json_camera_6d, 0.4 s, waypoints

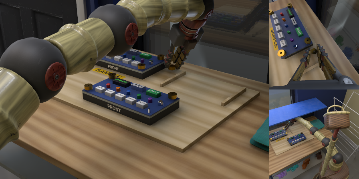R 127 -93 1474, -20 53 82, 92 -20 35, 22. Base. Camera 589, -3 -91 -42
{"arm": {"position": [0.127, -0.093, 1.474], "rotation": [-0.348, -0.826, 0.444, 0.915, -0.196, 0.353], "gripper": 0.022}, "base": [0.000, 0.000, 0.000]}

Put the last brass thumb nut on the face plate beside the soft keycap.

{"arm": {"position": [0.115, -0.099, 1.420], "rotation": [-0.282, -0.930, 0.237, 0.920, -0.191, 0.343], "gripper": 0.016}, "base": [0.000, 0.000, 0.000]}
